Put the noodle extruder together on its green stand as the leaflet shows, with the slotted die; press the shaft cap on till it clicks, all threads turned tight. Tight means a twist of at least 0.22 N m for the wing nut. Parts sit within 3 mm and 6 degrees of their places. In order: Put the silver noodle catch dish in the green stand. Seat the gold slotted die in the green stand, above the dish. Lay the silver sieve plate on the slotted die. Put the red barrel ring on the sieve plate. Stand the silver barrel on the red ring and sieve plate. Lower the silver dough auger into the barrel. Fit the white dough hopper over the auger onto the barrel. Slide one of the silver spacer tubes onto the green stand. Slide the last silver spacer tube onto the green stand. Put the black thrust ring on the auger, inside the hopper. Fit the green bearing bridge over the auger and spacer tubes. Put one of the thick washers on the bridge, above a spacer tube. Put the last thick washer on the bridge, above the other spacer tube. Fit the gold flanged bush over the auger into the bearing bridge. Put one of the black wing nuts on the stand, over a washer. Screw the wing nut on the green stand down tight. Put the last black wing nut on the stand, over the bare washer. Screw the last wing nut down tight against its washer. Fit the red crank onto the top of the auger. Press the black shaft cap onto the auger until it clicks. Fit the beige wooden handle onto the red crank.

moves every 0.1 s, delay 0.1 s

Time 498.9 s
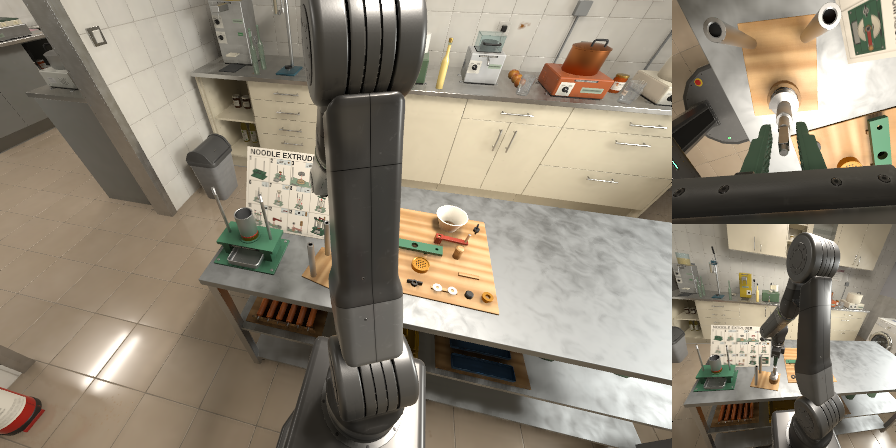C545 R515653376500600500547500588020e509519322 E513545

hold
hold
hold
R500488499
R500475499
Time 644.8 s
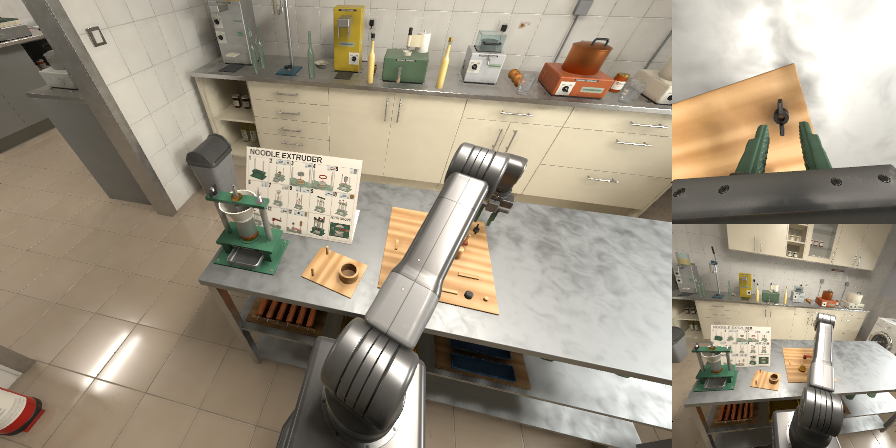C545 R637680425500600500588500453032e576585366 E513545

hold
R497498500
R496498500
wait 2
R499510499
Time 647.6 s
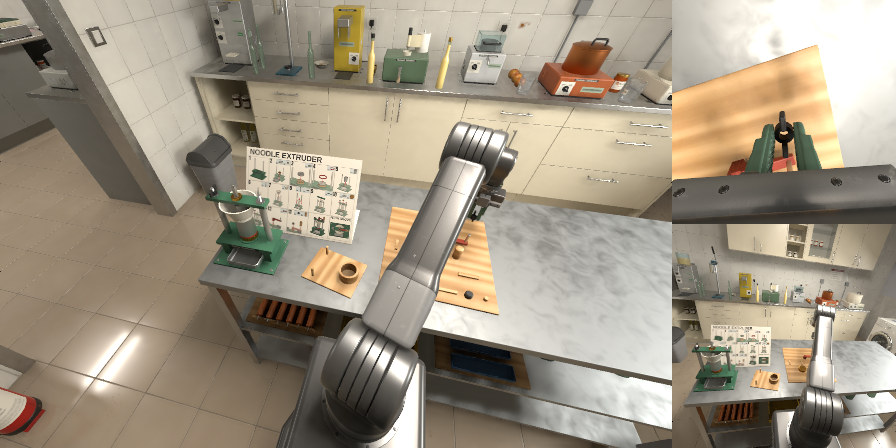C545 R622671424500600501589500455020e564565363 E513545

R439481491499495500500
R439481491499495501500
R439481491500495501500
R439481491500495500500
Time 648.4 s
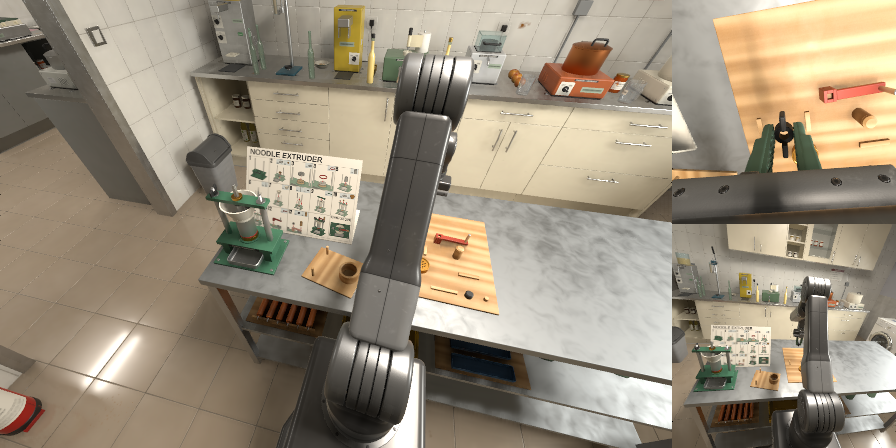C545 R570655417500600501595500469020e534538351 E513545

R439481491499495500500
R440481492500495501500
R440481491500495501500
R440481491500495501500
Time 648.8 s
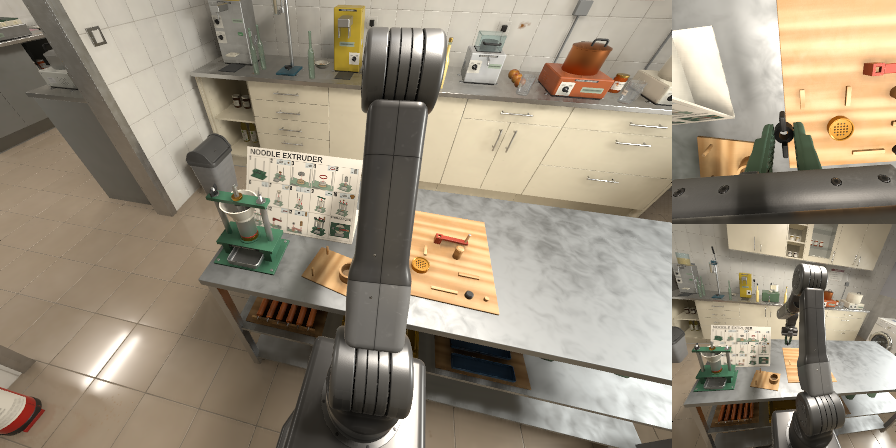C545 R544647414500600501597500477020e520530343 E513545

R440481491500495500500
R440481491500495500500
R440481491500495501500
R441482491500495501500
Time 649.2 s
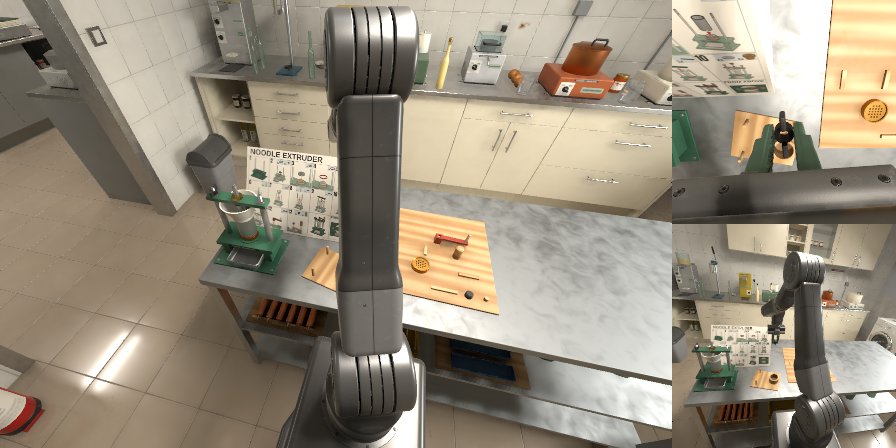C545 R518639410501600501599499484020e509525334 E513545

R441482491500495501500
R440481492500495501500
R440481491499495501500
R440481491499495500500
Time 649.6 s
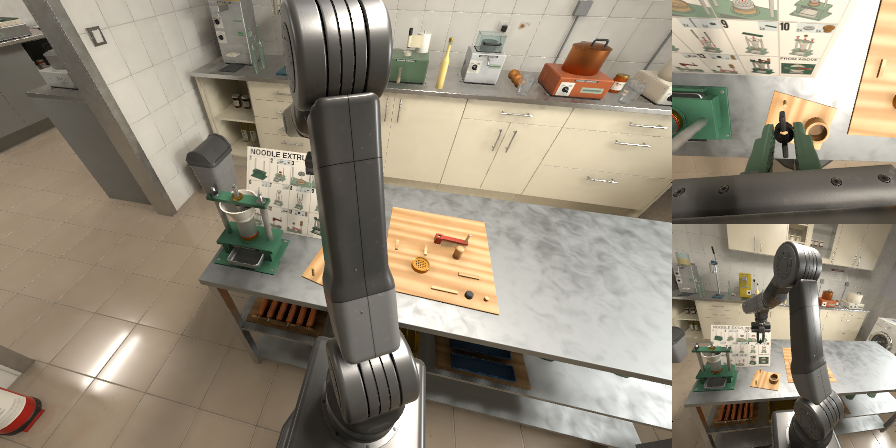C545 R491631407500600501600500492020e500523328 E513545

R441481491500495500500
R441481491500495501500
R443482492500495501500
R447484493500496501500
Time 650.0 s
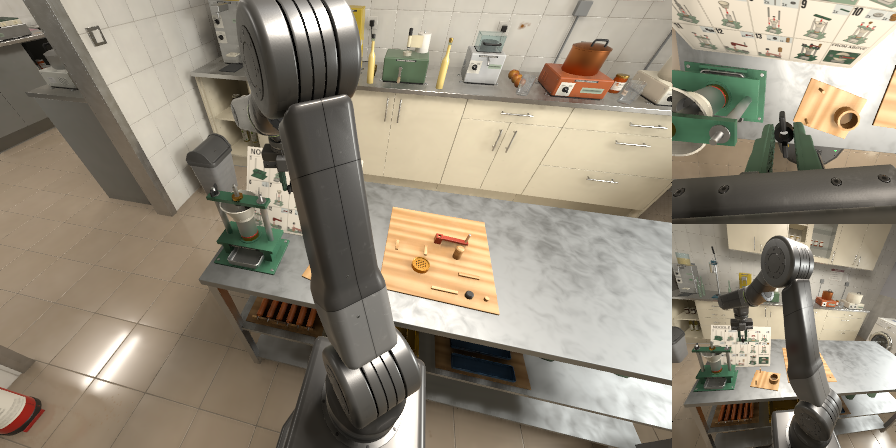C545 R465623403500600500600500499020e491523325 E513545

R459487494500497501500
R474491495500498501500
R488495497
hold
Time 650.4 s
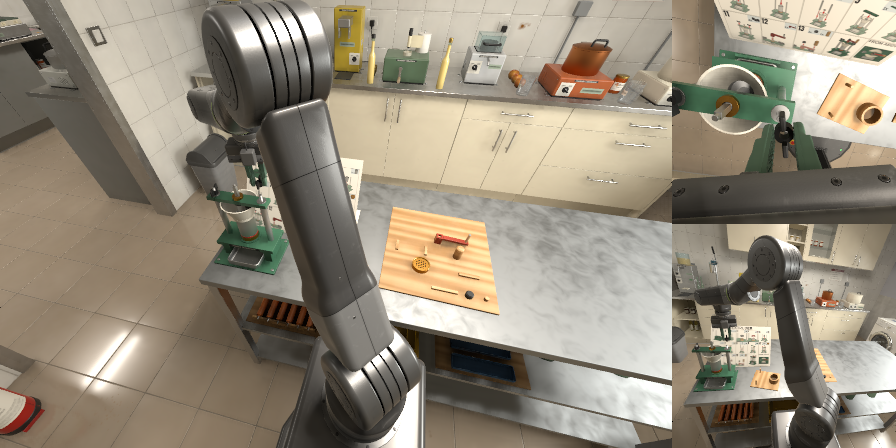C545 R450618401500600500600500503020e487524324 E513545

hold
hold
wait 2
R503500499
hold
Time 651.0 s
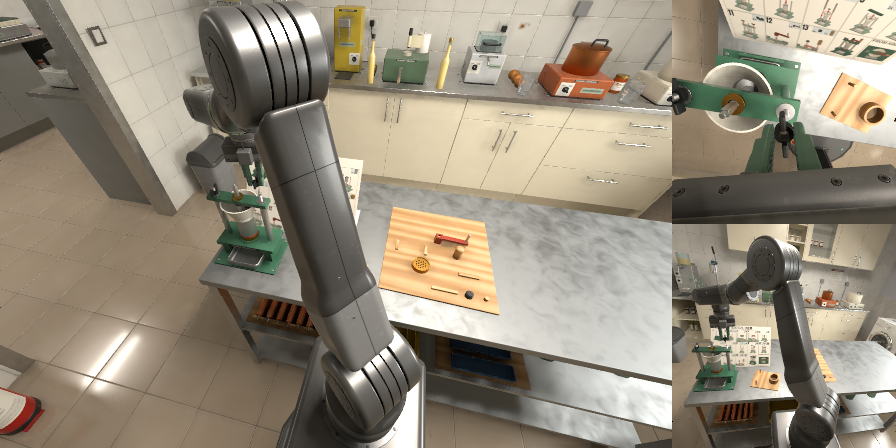C545 R449618401500600500600500503020e487524324 E513545

hold
hold
R501508498
R501516498
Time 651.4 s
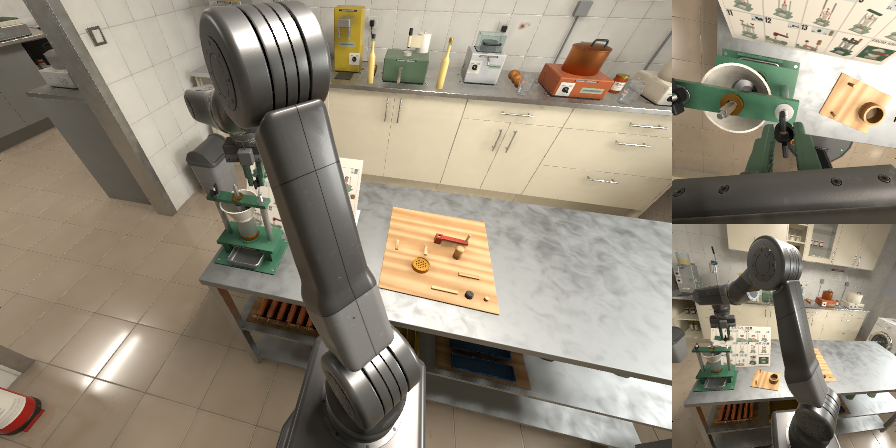C545 R450619401500600500600500503020e487524324 E513545

R501518499
R501514499
R501511499
R501509499
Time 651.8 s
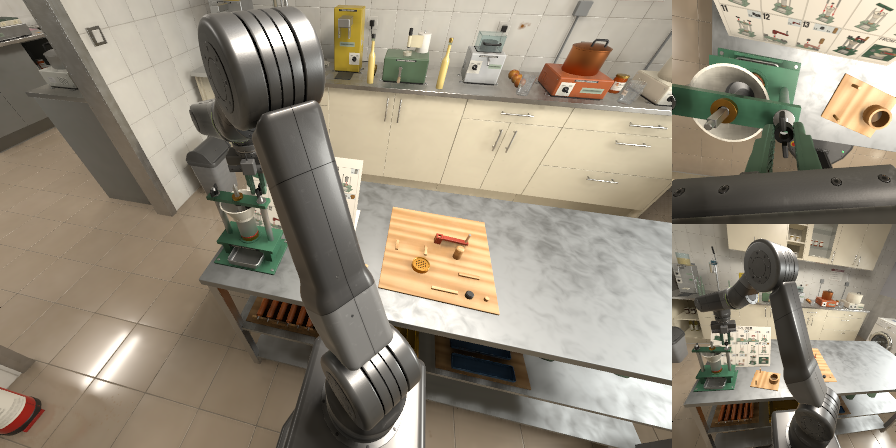C545 R450626401500600500600500503020e485526326 E513545

hold
hold
hold
R501502499
R501505499
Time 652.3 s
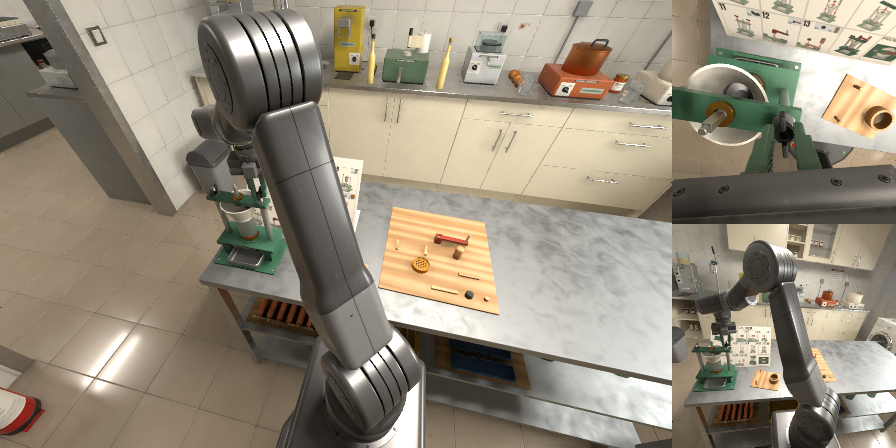C545 R450628401500600500600500503020e485526327 E513545

R500506499
R500505499
hold
R501500498
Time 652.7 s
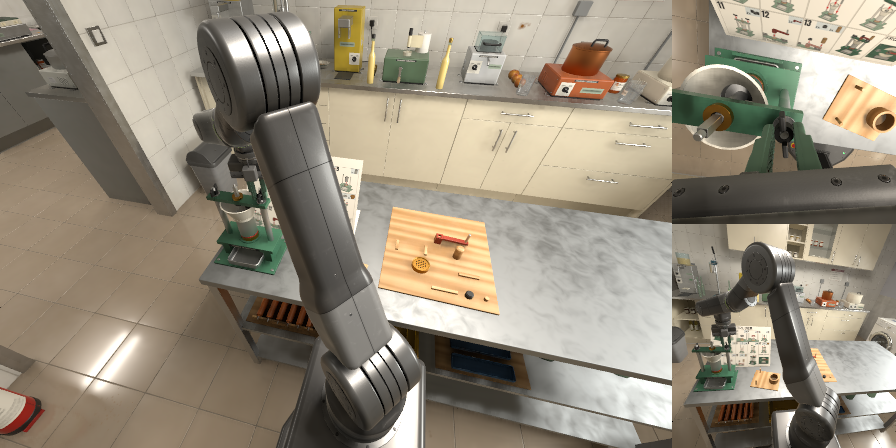C545 R450630401500600500600500503020e484527328 E513545

hold
hold
R501500498500518500500
R501500498500537500500
R501500498500544500500
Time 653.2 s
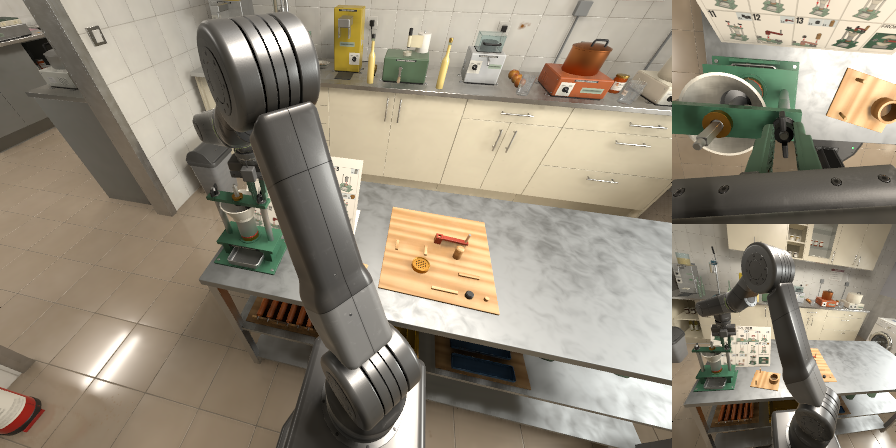C545 R450630401500600500597500477020e484527328 E513545

R501500498500544500500
R501500498500544500500
R501500498500545500500
R501500498500545500500
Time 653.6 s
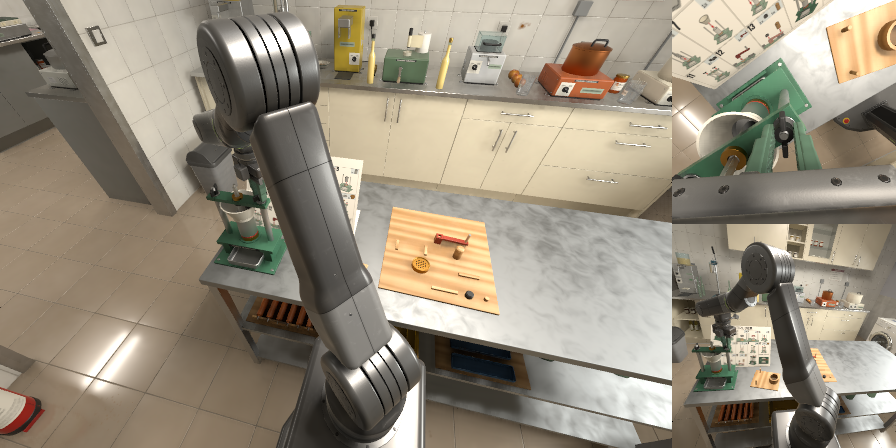C545 R450630401500600500562500422020e484527328 E513545

R501500498500544500500
R501500498500544500500
R501500498500542500538
R501500498500526500500
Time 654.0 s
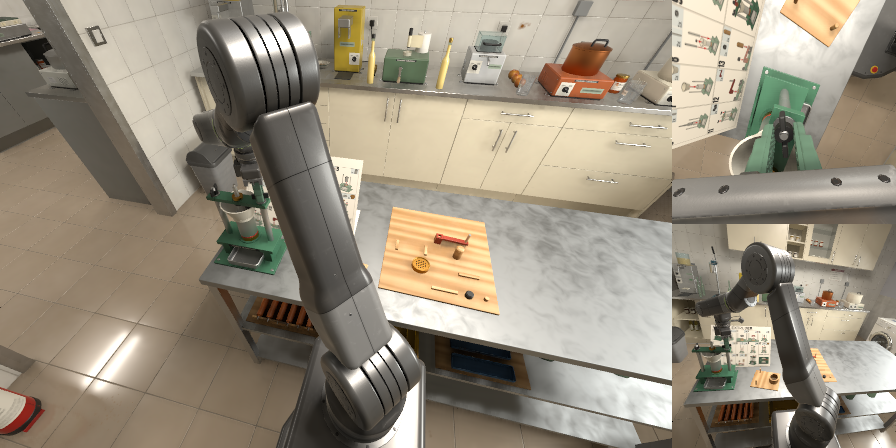C545 R450631401500600500502500400020e484527328 E513545

R501500498500509500500
hold
hold
hold
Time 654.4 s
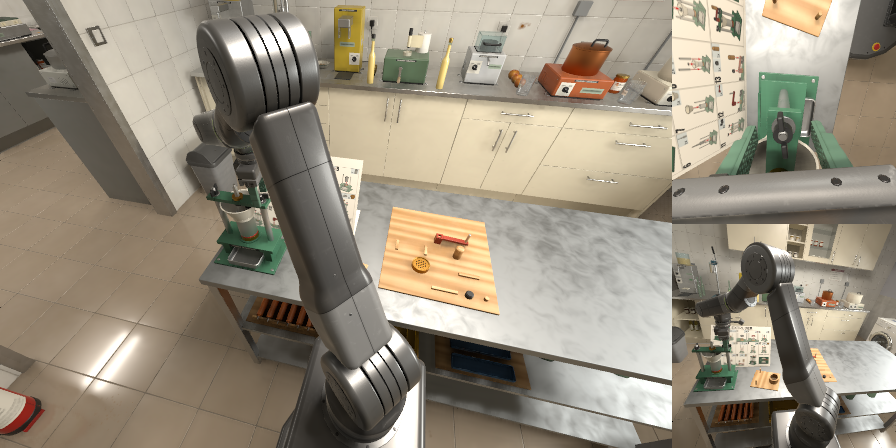C545 R450631401500600500494500400058e484527328 E513545

R502499498
R510499492500496500500
R517499486500491500500
R518499484500489500500
R515499484500489500500
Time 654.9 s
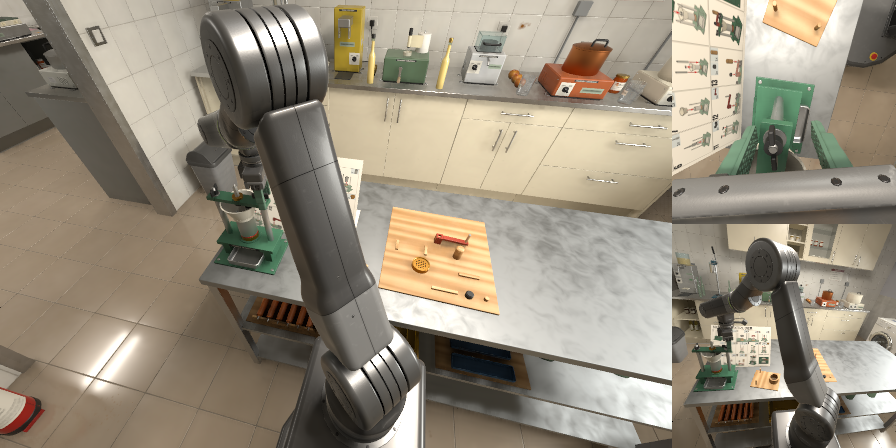C545 R455631396500600500504500400058e487524324 E513545

R510499483500489500500
R505499482500489500500
R498500483500489500500
R492499487500490500500
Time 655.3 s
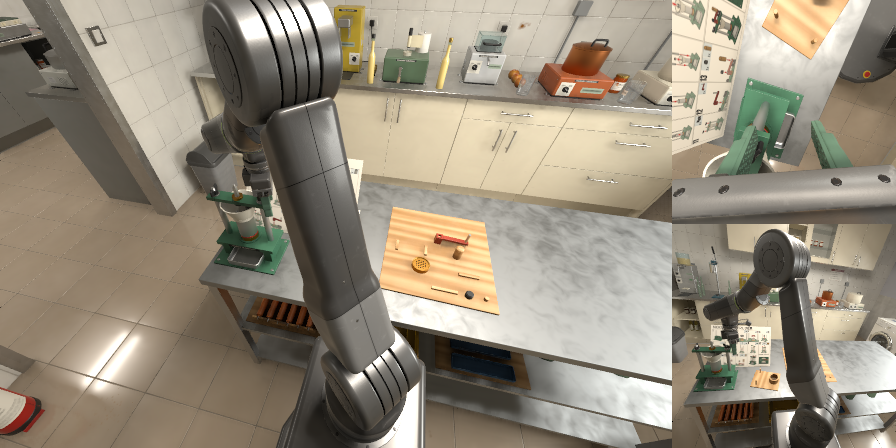C545 R457631390500600500521500402058e490521319 E513545

R487499491500490500500
R486500494500489500500
R485500497500489500500
R485499502499489500500
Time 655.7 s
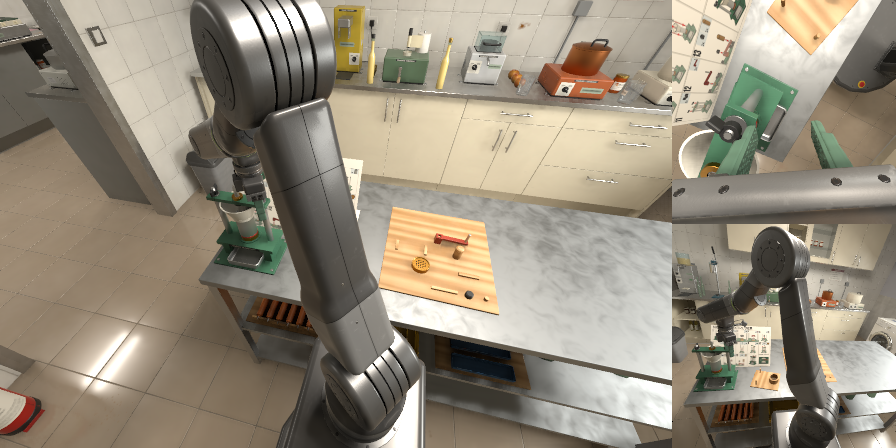C545 R451631387501600500536500407057e487522319 E513545

R489499509499489500500
R493500515500489501500
R499500518500489501500
R504499519500489500500
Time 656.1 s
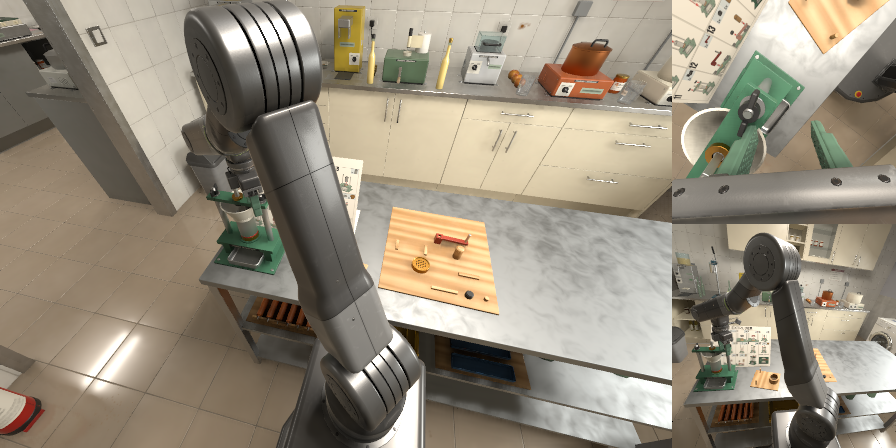C545 R447631393500600499551499414057e484525323 E513545

R511499517501489500500
R516500515501489501500
R519499513500490500500
R520499511500490500500
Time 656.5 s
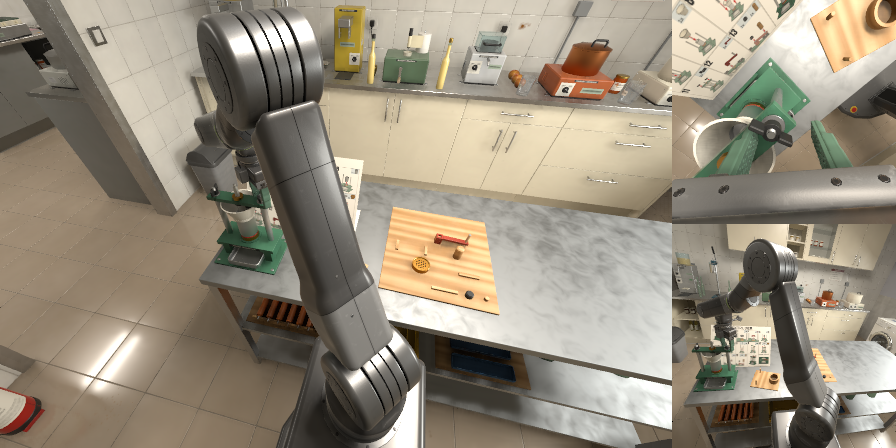C545 R453631400500600500565500424058e486526327 E513545

R520500505500489500500
R520500497500489500500
R518499491501490500500
R515499488501490500500
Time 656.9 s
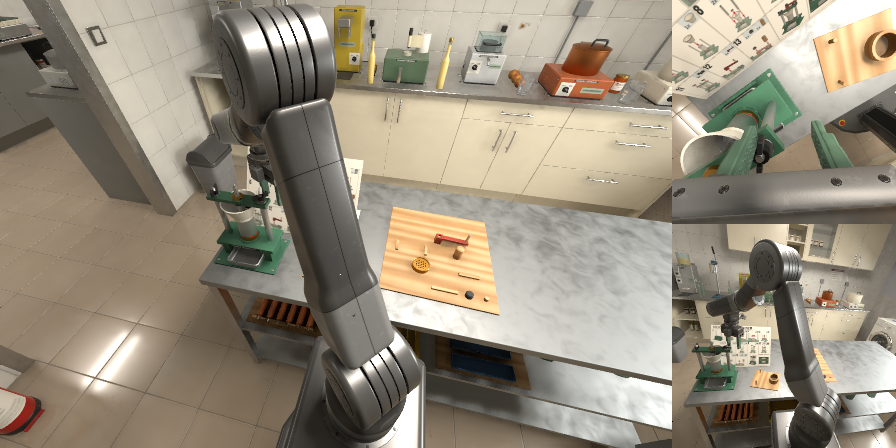C545 R461631400500600500576500435058e490524326 E513545

R508499485500489499500
R501499484500489499500
R495499483500489500500
R493499484500489500500
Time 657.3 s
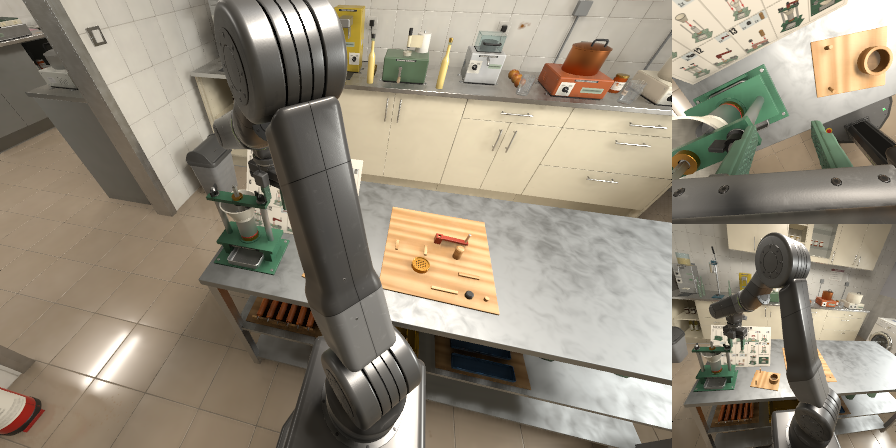C545 R462631394500600500586500449058e491522322 E513545

R490499488500489500500
R486500493500489500500
R485500500500490500500
R485499506500490500500
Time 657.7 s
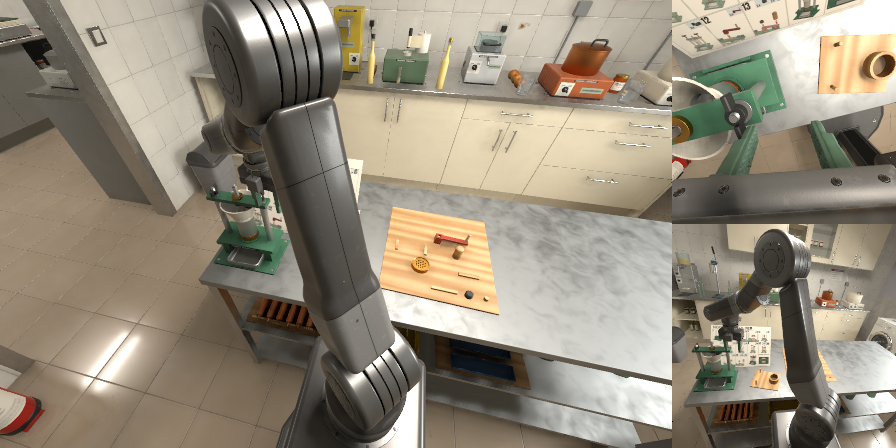C545 R456631391501600500593500463057e489522321 E513545

R487499512500489500500
R491500517500489501500
R498500520500489501500
R503499520500490500500
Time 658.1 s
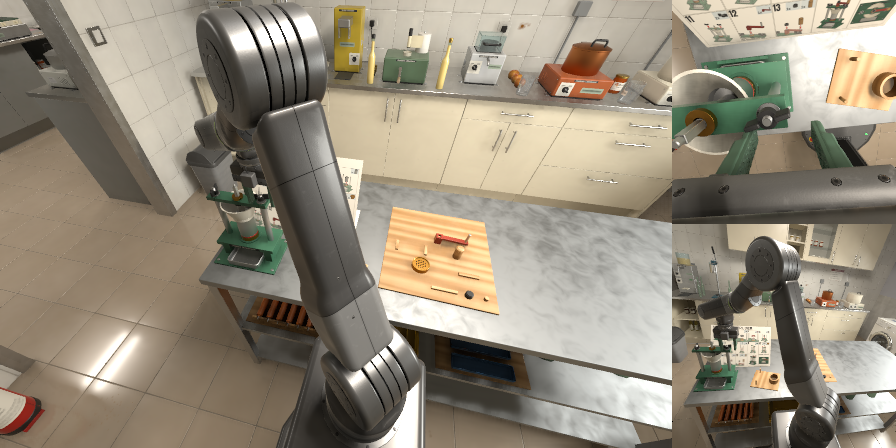C545 R452631398500600500598500479057e486525326 E513545

R503499512500494500500
R502500504
hold
hold
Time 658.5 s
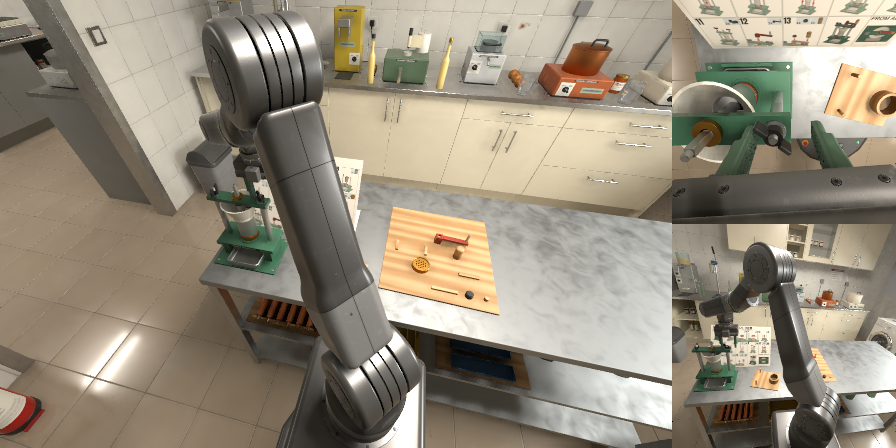C545 R453631402500600500599500485058e485527328 E513545

R504499508500496500500
R507499516500491500500
R512500516501489500500
R517500509501489500500
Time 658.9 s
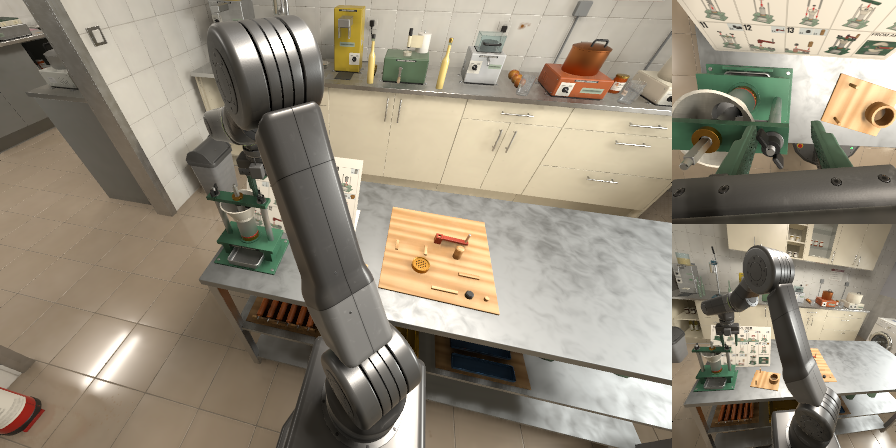C545 R455631407500600500600500496058e486528331 E513545

R519499503500489500500
R519499499500490500500
R515499492500490500500
R509499486500489500500
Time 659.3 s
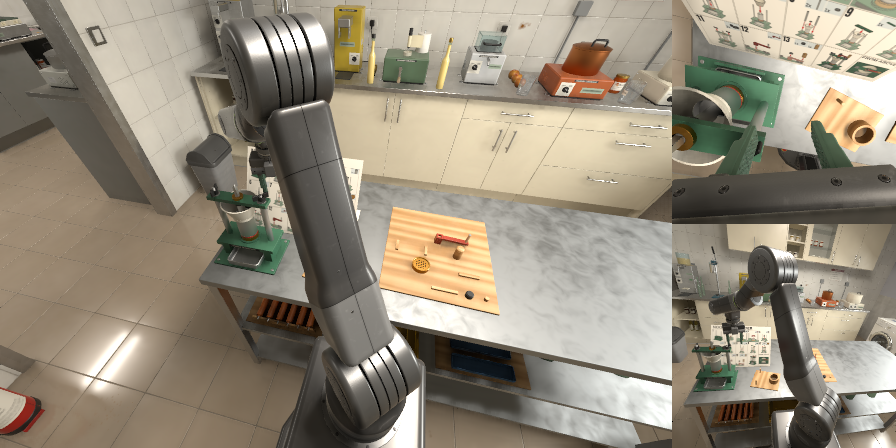C545 R462631407500600500599500512058e489527330 E513545

R505499483500489500500
R504499483500489500500
R499499484500489500500
R493499486500489500500
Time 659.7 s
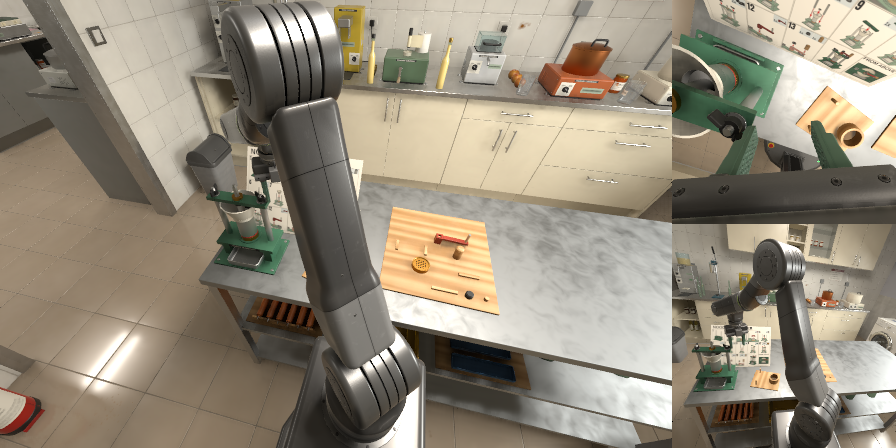C545 R463631400500600500596500528057e490524326 E513545

R486500489500489499500
R483499494500489500500
R482499501500489500500
R483499507500489500500
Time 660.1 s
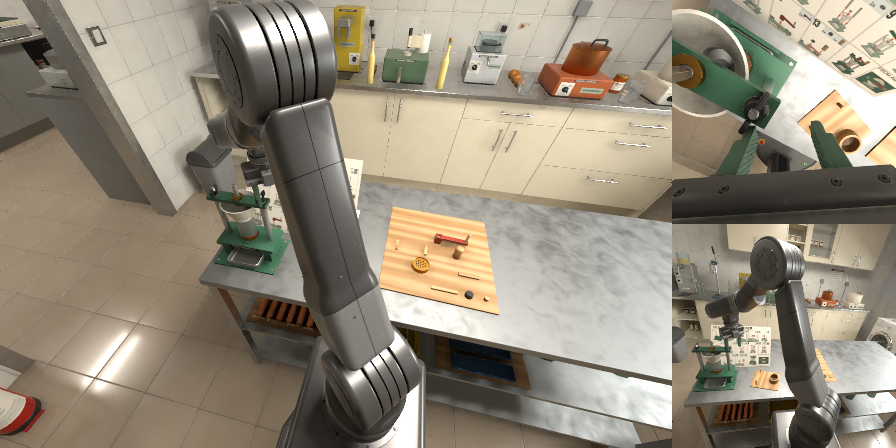C545 R457631398500600500590499543057e488525325 E513545

R485500513500489500500
R488500517500489501500
R490500519500490501500
R493499520500490500500
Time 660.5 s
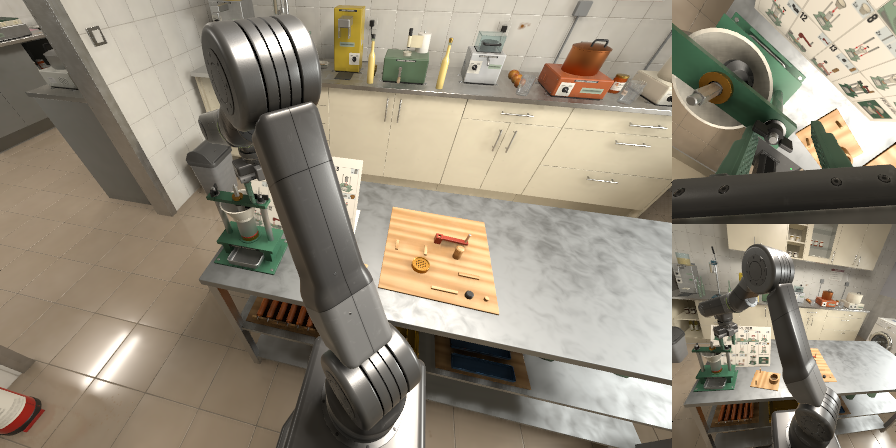C545 R451631405500600500582500558058e483529331 E513545

R501499518500489500500
R508499516501489500500
R513499513501490501500
R515499510500490501500
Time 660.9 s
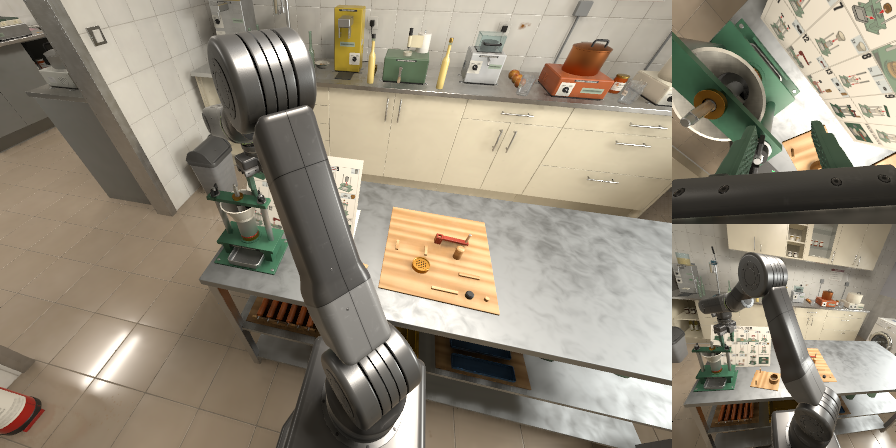C545 R453631413500600500571500570058e484531335 E513545

R516500502500489500500
R515500494500489499500
R514499489501489500500
R513499488501489500500
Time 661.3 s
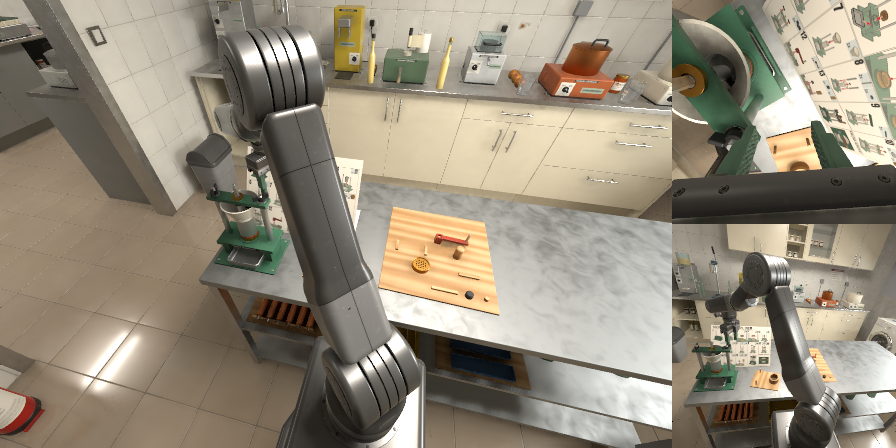C545 R459632412500600500559500581058e487530334 E513545

R509499486500489500500
R502499484500489500500
R495499482500490500500
R489499483500490500500
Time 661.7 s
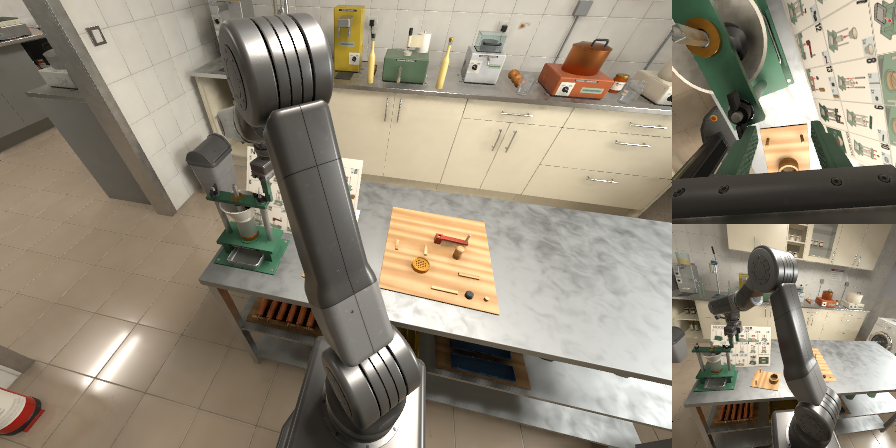C545 R459632406500600500545500589057e488527330 E513545

R485499489500489500500
R481499495500489500500
R479499500499489500500
R480499502500490500500
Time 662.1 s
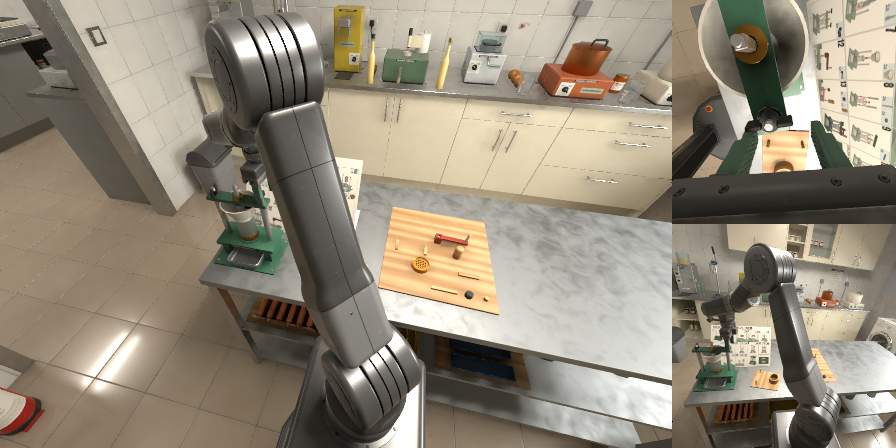C545 R452632404500600500529500596057e484528330 E513545

R490500496500494500500
R501499489500498500460
R505498490500500501460
R503499495500500501460
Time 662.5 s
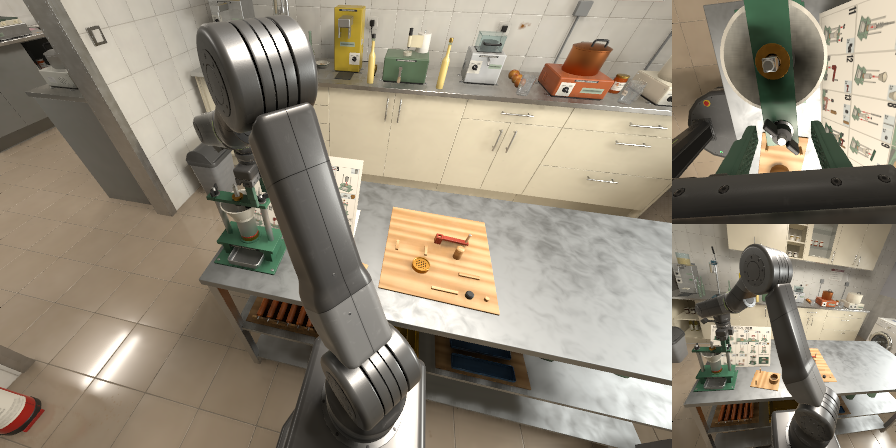C545 R450631401500600500524500597058e484527328 E513545

R501500499500500500500
R500499499500500500460
R501499499500500500470
hold
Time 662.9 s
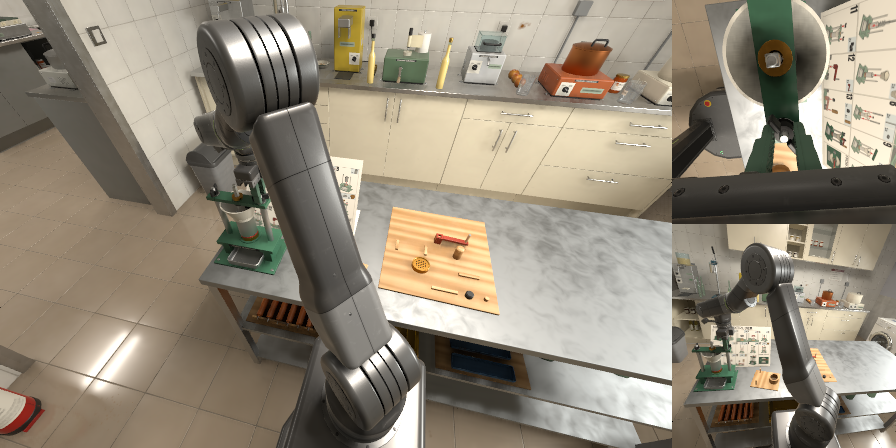C545 R450632401500600500524500597020e484527328 E513545

hold
hold
hold
R501499498500503500500
R501499498500518500500
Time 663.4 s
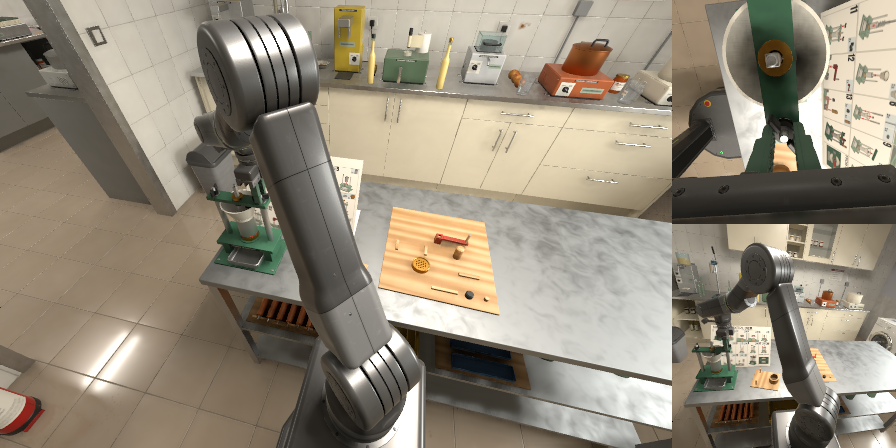C545 R450632401500600500524500597019e484527328 E513545

R501499498500534500500
R501499498500541500500
R501499498500542500500
R501499498500542500500
